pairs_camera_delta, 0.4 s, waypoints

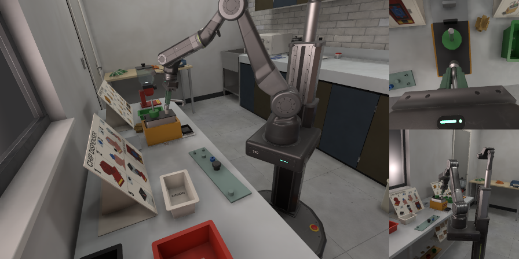R -147 -152 1104, -16 89 42, -35 -45 82, 12. Base. Camera 564, -9 -89 -45

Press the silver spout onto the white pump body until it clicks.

position x=-11 y=+2 z=-1 rotation rx=+1.7 ry=+6.2 rz=-11.6 grip=-12 | base forward=+0 left=+0 turn_left=+0.0
